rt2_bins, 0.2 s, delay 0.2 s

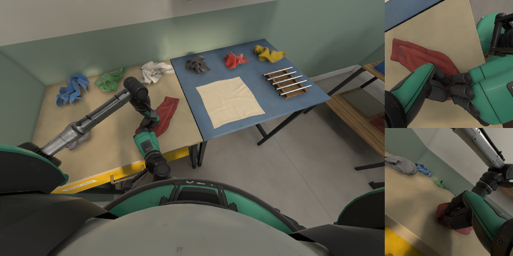R 303 240 811, 47 36 -80, 65 47 59, 5, tips 15 36 125, 21 57 125, 4 55 125, -13 57 121, -27 60 109. L 342 244 807, -48 49 -73, -51 53 68, 5, tips 16 -33 126, 20 -53 126, 4 -53 125, -13 -53 121, -28 -54 109. Base. Head 5 57. Camera 104 6 1321, 47 5 -88, 9 -100 -1

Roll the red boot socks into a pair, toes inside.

0 128 128 128 128 128 128 234 128 128 128 128 128 128 128 128 128 128 128 128 128 128 128 129 128 128 122 122 128 217 128 130 127 128 123 127 128 127 128 128 126 128 128 126 128 128 128 128 128 128
